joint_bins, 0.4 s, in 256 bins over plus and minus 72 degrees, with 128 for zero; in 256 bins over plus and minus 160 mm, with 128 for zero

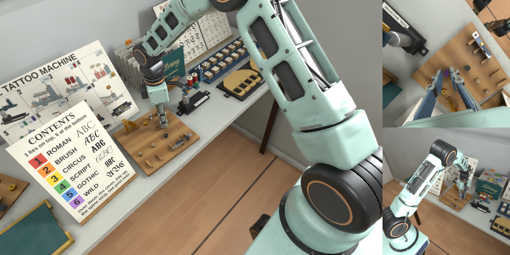R joints 16 48 15 89 -15 45 -54, 582 -49 43, 0 1 -100, -86 51 0, 22. Torso joints 399. Base. Camera 78 279 682, 48 -44 -76, -72 -69 -5

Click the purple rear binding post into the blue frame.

128 128 128 128 128 128 128 2 128 128 128 128
